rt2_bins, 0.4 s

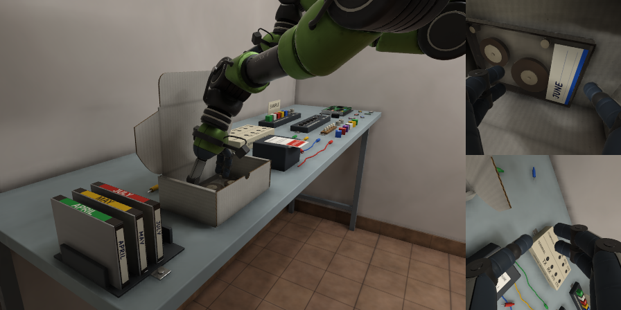R 603 -212 262, 72 0 -69, 66 -32 68, 24, tips 0 -21 146, 12 20 147, -12 20 147. L 566 16 43, 23 -24 -94, 0 97 -24, 93, tips 0 57 145, 12 -52 147, -12 -53 147. Camera 171 544 315, 51 -81 -30, -84 -54 1

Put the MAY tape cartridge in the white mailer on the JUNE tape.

0 128 128 128 128 128 128 205 128 128 128 128 128 128 128 128 128 125 134 180 131 130 128 108 128 121 128 128 134 128 128 134 128
